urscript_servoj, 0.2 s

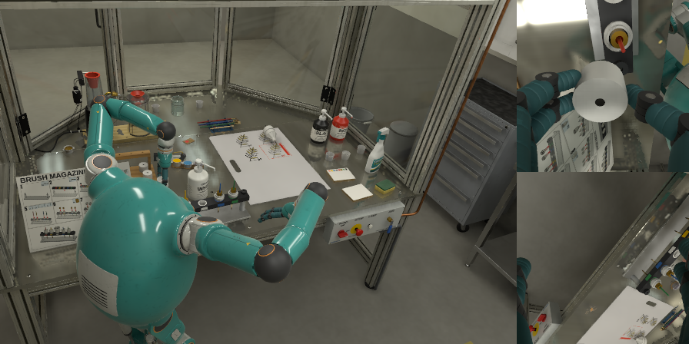R joints 74 132 -58 121 143 -83 -90, 243 -381 344, 4 41 -91, -20 90 39, 126, tips 0 -75 146, 12 74 147, -12 74 147. L joints 98 73 -69 138 -68 90 -44, 267 181 251, -5 5 -100, -65 -76 0, 36, tips 0 26 144, 12 -26 146, -12 -27 146. Torso joints 487. Base. Camera -732 -820 1334, 71 40 -58, 56 -82 11
servoj([1.2834, 2.2964, -1.0133, 2.1116, 2.5017, -1.4536, -1.5658]) # right
rq_move(0) # right
set_thumb([0.000, -0.075, 0.146]) # right
set_index([0.012, 0.074, 0.147]) # right
set_middle([-0.012, 0.074, 0.147]) # right
servoj([1.7186, 1.2804, -1.2014, 2.4156, -1.1863, 1.5686, -0.7600]) # left
rq_move(183) # left
set_thumb([0.000, 0.026, 0.144]) # left
set_index([0.012, -0.026, 0.146]) # left
set_middle([-0.012, -0.027, 0.146]) # left
set_torso([0.487])
set_base([0.000, 0.000, 0.0000])

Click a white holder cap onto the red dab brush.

servoj([1.2828, 2.2952, -1.0142, 2.1098, 2.5013, -1.4538, -1.5669]) # right
servoj([1.7218, 1.2388, -1.2108, 2.4049, -1.1991, 1.5674, -0.7310]) # left
rq_move(212) # left
set_thumb([0.000, -0.004, 0.131]) # left
set_index([0.012, -0.001, 0.137]) # left
set_middle([-0.012, -0.001, 0.137]) # left
set_base([0.000, 0.000, 0.0003])
